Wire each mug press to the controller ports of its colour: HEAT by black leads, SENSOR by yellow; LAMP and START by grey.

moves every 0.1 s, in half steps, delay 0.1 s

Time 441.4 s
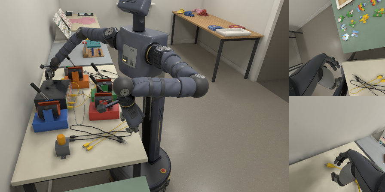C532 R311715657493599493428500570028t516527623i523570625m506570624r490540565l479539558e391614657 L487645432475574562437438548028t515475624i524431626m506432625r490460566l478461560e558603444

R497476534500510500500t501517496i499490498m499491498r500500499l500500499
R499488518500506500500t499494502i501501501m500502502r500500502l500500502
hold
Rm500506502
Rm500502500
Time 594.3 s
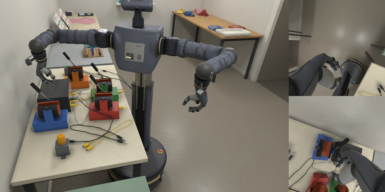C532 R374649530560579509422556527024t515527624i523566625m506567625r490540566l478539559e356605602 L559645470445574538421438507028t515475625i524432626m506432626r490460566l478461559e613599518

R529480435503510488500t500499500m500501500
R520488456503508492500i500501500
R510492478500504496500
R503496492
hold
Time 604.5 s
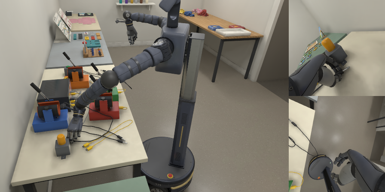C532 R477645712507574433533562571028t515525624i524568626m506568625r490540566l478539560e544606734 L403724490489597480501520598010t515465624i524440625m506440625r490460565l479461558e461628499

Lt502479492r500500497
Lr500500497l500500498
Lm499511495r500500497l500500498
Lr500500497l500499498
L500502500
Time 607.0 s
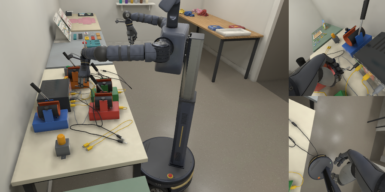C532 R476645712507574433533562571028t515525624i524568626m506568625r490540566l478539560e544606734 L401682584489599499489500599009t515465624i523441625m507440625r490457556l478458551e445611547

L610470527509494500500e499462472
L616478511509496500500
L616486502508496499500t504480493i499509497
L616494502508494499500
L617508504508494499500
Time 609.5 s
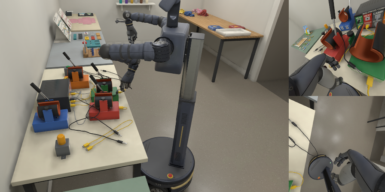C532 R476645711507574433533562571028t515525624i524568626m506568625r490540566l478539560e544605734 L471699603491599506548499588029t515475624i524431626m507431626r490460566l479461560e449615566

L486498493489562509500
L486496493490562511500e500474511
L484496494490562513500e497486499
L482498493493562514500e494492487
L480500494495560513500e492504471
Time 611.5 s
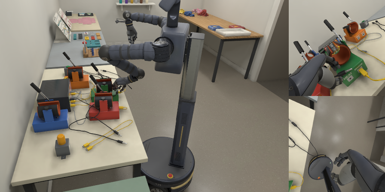C532 R476645712507574433533562571028t515525624i524568626m506568625r490540566l478539560e544605734 L459704604469595509595531502025t515474624i524433626m506434625r490460566l479461560e448617564

L491518504m500499500
L491518504m500498500
hold
Lt500495500i500507499m501499500
L493504503
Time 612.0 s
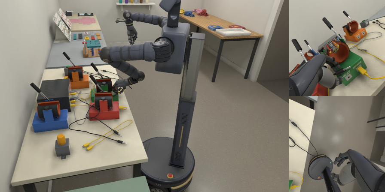C532 R477645711507574433533562571028t515525624i524568626m506568625r490540566l478539560e544605734 L458706605468594510595532503024t515473624i524433626m506435625r490460566l479461560e449619564

Lt500495500i500506500
Lt500495500i500499500
Lt500495500i500499500
Lt500495500
Lt500495500
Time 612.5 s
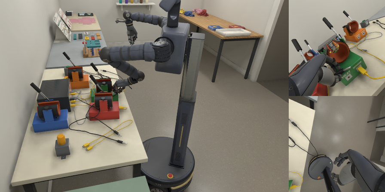C532 R477645711507574433533562571028t515525624i524568626m506568625r490540566l478539560e544605734 L458707605468594510595532503014t515465625i524437625m506435625r490460566l479461560e449619564

Lt500495500
Lt500499499m501500500
Lt501491496i499506498m500505498r500500499l500499499
Lt502482492i498511496m500509496r500500497l500500497
Lt502476489i498513495m499512495l501500497
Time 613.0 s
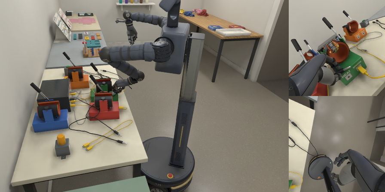C532 R477645711507574433533562571028t515525624i524568626m506568625r490540566l478539560e544605734 L458707605468594510595532503010t516462624i524438625m506436625r490460565l479461559e449619564

Lt502477490r500500497l501500497
Lt502478491i498512496r500500497l501499497
Lm500510496
Lr500500497l500500498
Lr500499497l500500498
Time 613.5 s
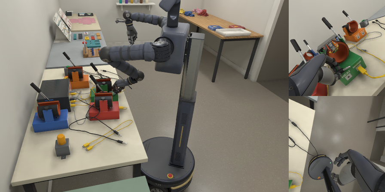C532 R477645711507574433533562571028t515525624i524568626m506568625r490540566l478539560e544605734 L458707605469594510595531502008t515461624i523438625m506437624r490460560l479460554e449619564

hold
hold
Lr500499498l500499499
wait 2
L504484494t502479491r499499499l500499499
L507464486501498497500
L504452479501496497500t501482493i499511497m500509497
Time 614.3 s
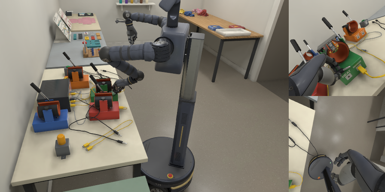C532 R476645711507574433533562571028t515525624i524568626m506568625r490540566l478539560e544605734 L458706605469595509595531502008t515461624i523438625m506437624r490458557l478459552e448618564

L501448471500498496500t501486495i499508498m500507498r500499499
L495448467500498496500
L486450469500498496500r500499500
L476452475500498496500t502493498i500504499
L478460484t500506504i501500502m501500503r500503510l501503509
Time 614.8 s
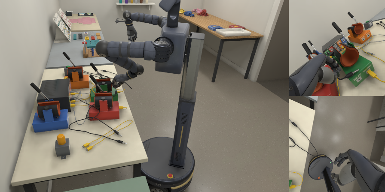C532 R476645711507574433533562571028t515525624i524568626m506568625r490540566l478539560e544605734 L457692597472596509596528504000t515452621i523443624m506443623r490457556l478458551e446606555

L489480494t500506504
L497494499t500504503i500503501m500502502
Li500506500m500505500
Lt500503500i500503500m500502500
L506510504501500502500t500513500i500491500m500492500e499522503
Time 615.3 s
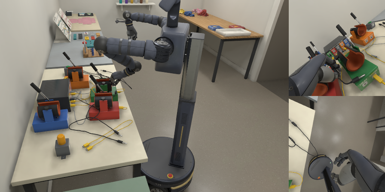C532 R476645711507574433533562571028t515525624i524568626m506568625r490540566l478539560e544605734 L454687595473596509596526505000t515457625i524446626m506445626r490460566l479462560e445599550

L510522509500498504500t500519499i501487499m500484499e500544515
L515532513499496507500i500484500m500486500e504552535
L516538517500496509500i500490500e508556544
L520542520500498511500t500504500e510560544
L521542519498498510500
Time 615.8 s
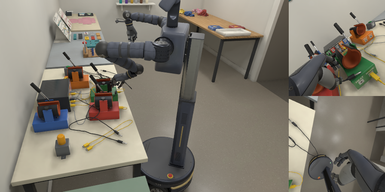C532 R476645711507574433533562571028t515525624i524568626m506568625r490540566l478539560e544605734 L457693598469595508595531507030t515475624i524431626m507430625r490460566l479461560e446609556

L517534514500496509500
L513528510501498506500
L507516506
L503506503
L500500500500498500500
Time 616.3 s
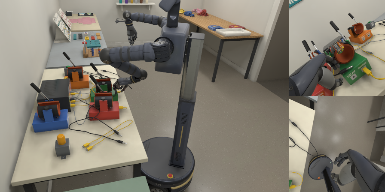C532 R476645711507574433533562571028t515525624i524568626m506568625r490540566l478539560e544605734 L461701602462592507592537508032t515477624i524430626m507430625r490460566l479461560e449621564

L500500500
hold
hold
hold
L497506503499502503500t500502500i500498500m500497500
L494514507500502504500
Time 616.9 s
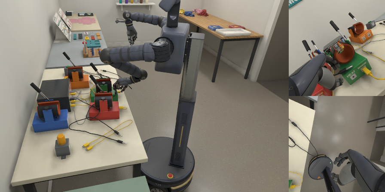C532 R476645711507574433533562571028t515525624i524568626m506568625r490540566l478539560e544605734 L461701602462592507592537509032t515477624i524430626m507430625r490460566l479461560e449621564

L492518508500500504500
L492518506500500504500
L491518504498500505500
L493518503500500504500
L493518503500500504500
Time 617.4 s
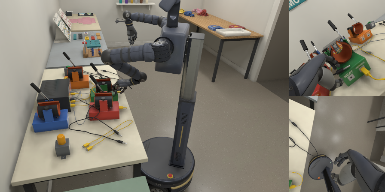C532 R476645711507574433533562571028t515525624i524568626m506568625r490540566l478539560e544605734 L458706603458591506591541508036t515479624i524428626m507427626r490460566l479461560e451624567

L494516501t500496500i500506500m500505500
L497508499500500496500t500495500i500507500
L500498500502500488500t500495500m500506500
L502494499502500484500t500496500m500504500
L504494498501500482500t500495499i499504499m500503499l500499499
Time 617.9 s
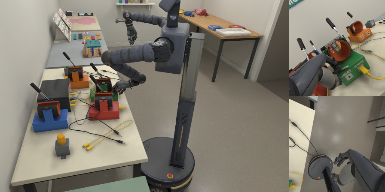C532 R476645711507574433533562571028t515525624i524568626m506568625r490540566l478539560e544605734 L457709604460591507592539508027t515474624i524434626m507432626r490460566l479461560e451625566

L504494500501500482500t501488497i499508498m499506498r500499498l500500498
L504494500502500484500t500499500i500499500m500501500r500499500l500499500
Li501497500r500500501l500500501
L500498500501500497500t499506502i501502501
Li500504500
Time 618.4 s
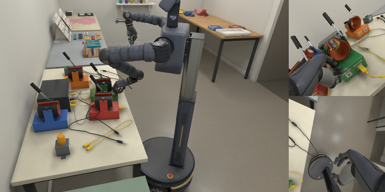C532 R476645711507574433533562571028t515525624i524568626m506568625r490540566l478539560e544605734 L458707604473596508596527509019t515469624i524436625m506435625r490459566l479461559e448620561

L497500499t500502500i500505500
Li500506500
Li500505500
Li500506500
Li500506500
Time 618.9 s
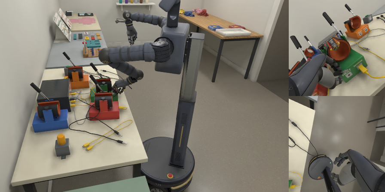C532 R476645711507574433533562571028t515525624i524568626m506568625r490540566l478539560e544605734 L458708604473596508596526509019t515473624i524443626m507435626r490460566l478461560e448620561

Lt501492498i499504498m500504498r500500499l501500499
Lt502483496i498507497m499508497r500500497l501500497
Lt502476493i497509495m499511496
Lt502480493i497511495r500500497l501500497
Lt502480494i497513495m500509497r500500497l501500497
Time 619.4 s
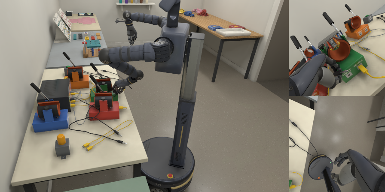C532 R476645711507574433533562571028t515525624i524568626m506568625r490540566l478539560e544605734 L458708604473596508596526509011t515468624i524446626m506439624r490460564l479461557e448620561

hold
L498500501497494499500r500500497l500500498
L497500503495482498500t501480493i496513494r500500497l500500498
L496500506492474497500
L494500507492472497500r500499497l500499498
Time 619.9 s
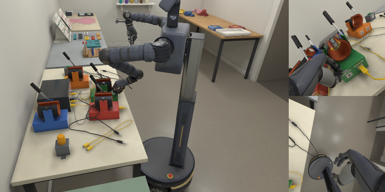C532 R476645711507574433533562571028t515525624i524568626m506568625r490540566l478539560e544605734 L458708604474596505596526514011t515468624i524446626m507439624r490460560l479461554e449621562

L493502505492474497500
L493504505494476496500t503481493i498512495
L494502502497482497500t501491498i499506498m500504499r500500501
Lt500501500i500499500m500499500r500501501l500501501
Lt500502500i499498500m500498500
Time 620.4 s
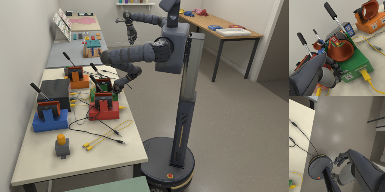C532 R476645711507574433533562571028t515525624i524568626m506568625r490540566l478539560e544605734 L457708605477597493591524534011t514469624i524446625m507439625r490460558l479460552e450625564

Lt500502500i500497500m500497500
L500502500t501503500i500496500m500496500
Lt501505500i501488500m500495500r500500502l501500502
Lt501503500i501486500m500497500l500500503
Lt501500500i500490500m500499500r500499505
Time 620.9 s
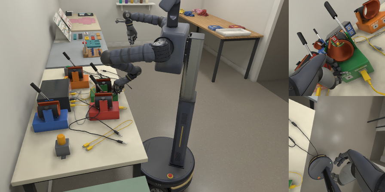C532 R476645711507574433533562571028t515525624i524568626m506568625r490540566l478539560e544605734 L457708605477597493591524534020t514473624i524441625m507434625r490461559l479461553e450625564

Li499497500l500500502
Lr500500502l500500502
Lm500500501r500500502
L497498499r500500502l500500502
L499496498503510501500
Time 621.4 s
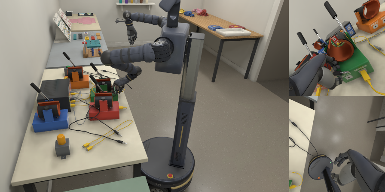C532 R476645711507574433533562571028t515525624i524568626m506568625r490540566l478539560e544605734 L457708605477597493591524534025t515473624i523433625m507433625r490460564l478461557e450625564

L502494495504526500500i501499501r500500502l501500502
L503494492506538499500
L503494492508540499500
L503496492510538498500i500501500e489476464
L502498495508536499500e489490450
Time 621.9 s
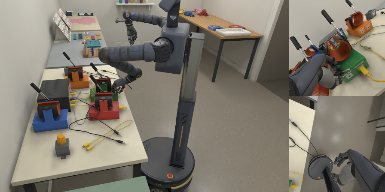C532 R476645711507574433533562571028t515525624i524568626m506568625r490540566l478539560e544605734 L457707604477597506597523506025t515473624i524433626m506434625r490460566l479461560e447618559

L501498497506526499500
L501500502502512499500m500499500e497500482
L500500504500504500500
hold
hold
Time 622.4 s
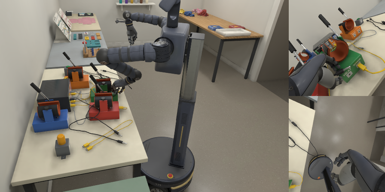C532 R476645711507574433533562571028t515525624i524568626m506568625r490540566l478539560e544605734 L457707603478597512597523495025t515473624i524433626m505434625r490460566l479461560e447618553

hold
Lm501498500
hold
Lm501498500
hold
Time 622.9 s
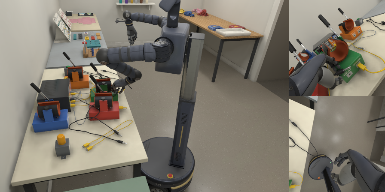C532 R476645711507574433533562571028t515525624i524568626m506568625r490540566l478539560e544605734 L458707603478597512597523495024t515473624i524433626m506434625r490460566l479461560e447618553

Lm501497500
hold
L496502506499504503500m502497501
L497504508499506503500t500496500i500507499m501502501
Lm500503501
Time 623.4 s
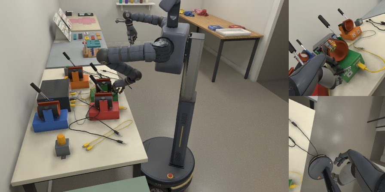C532 R477645711507574433533562571028t515525624i524568626m506568625r490540566l478539560e544605734 L457707603477597512597524494024t515473624i524433626m506434625r490460566l479461560e447618553

Lt500496500m500504500
Lt500497500i500504500m500505500
Lt500497500i500504500m501505500
Lt500497500i500504500m501499500
Li499501500m500501499
